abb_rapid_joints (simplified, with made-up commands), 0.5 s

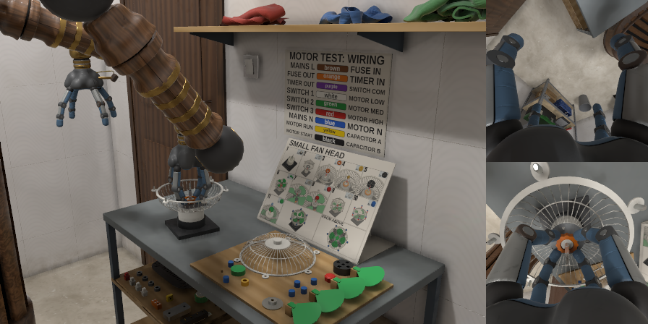R joints 11 40 -72 84 38 -97 141, 610 86 111, 0 0 -100, 16 -99 0, 43, tips 0 -32 178, 31 0 178, 0 32 178, -31 0 179. L joints -18 70 87 107 -72 -99 3, 561 562 324, 0 0 -100, 0 -100 0, 195, tips 0 110 179, 110 0 179, 0 -110 179, -110 0 179. Torso joints 533. Base. Camera -330 -930 634, 73 62 -28, 64 -77 -1
T_ROB_R: MoveAbsJ [11.5,40.0,-71.5,84.4,37.5,-97.4,141.1], v10, fine, tool0;
T_ROB_R: g_MoveTo 43.5;
T_ROB_R: Set_thumb [0.0,-31.5,178.0];
T_ROB_R: Set_index [31.1,0.4,178.4];
T_ROB_R: Set_middle [-0.3,31.6,178.4];
T_ROB_R: Set_ring [-30.7,-0.5,178.5];
T_ROB_L: MoveAbsJ [-17.6,70.1,86.6,106.5,-71.6,-98.6,3.1], v10, fine, tool0;
T_ROB_L: g_MoveTo 195.4;
T_ROB_L: Set_thumb [0.0,109.8,178.8];
T_ROB_L: Set_index [109.7,0.0,178.8];
T_ROB_L: Set_middle [0.0,-109.8,178.8];
T_ROB_L: Set_ring [-109.8,0.0,178.8];
Set_torso [532.6];
Set_base [0.0,0.0,0.0];

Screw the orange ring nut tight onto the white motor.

T_ROB_R: MoveAbsJ [13.9,45.9,-80.6,84.4,44.9,-92.5,102.6], v80, fine, tool0;
T_ROB_R: g_MoveTo 49.1;
T_ROB_R: Set_thumb [0.0,-34.4,178.1];
T_ROB_R: Set_index [34.2,-0.4,178.6];
T_ROB_R: Set_middle [-0.3,34.4,178.4];
T_ROB_R: Set_ring [-35.0,0.0,178.6];
T_ROB_L: MoveAbsJ [-17.6,70.0,86.7,106.5,-71.5,-98.6,3.1], v10, fine, tool0;
Set_torso [533.7];
